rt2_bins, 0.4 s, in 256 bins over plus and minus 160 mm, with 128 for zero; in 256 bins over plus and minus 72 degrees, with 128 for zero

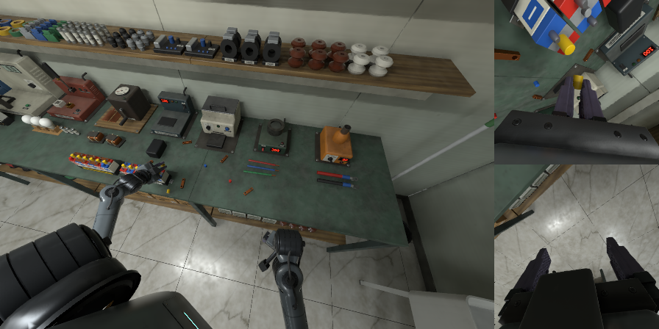R 320 -24 1067, 0 0 -100, 0 -100 0, 94. L 290 666 1033, 72 34 -61, 24 71 67, 14. Base. Camera 213 41 1794, 40 31 -86, 60 -80 0

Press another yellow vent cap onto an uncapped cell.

0 128 128 128 128 128 128 0 98 155 132 80 103 170 255 128 128 128
